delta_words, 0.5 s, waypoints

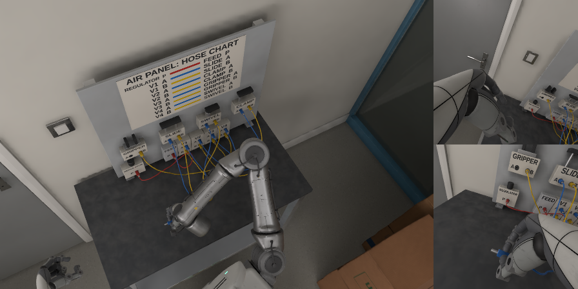R -154 1487 482, -31 94 -14, -38 1 93, 0, tips 18 40 122, 20 62 123, 7 49 68, -11 47 60. L -407 1150 244, 50 59 64, 82 -8 -57, 13, tips 16 -30 122, 18 -72 123, 7 -47 80, -11 -43 71. Base. Camera 1598, 2 87 50, 100 -2 0

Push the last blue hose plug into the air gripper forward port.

R right 50 up 58 near 3 tipnear 1 cw 20 open 1t501515493i502486493m500500499r500500500 L left 1 tipaway 0 close 1t500500500m500500500r500499499 B500500500
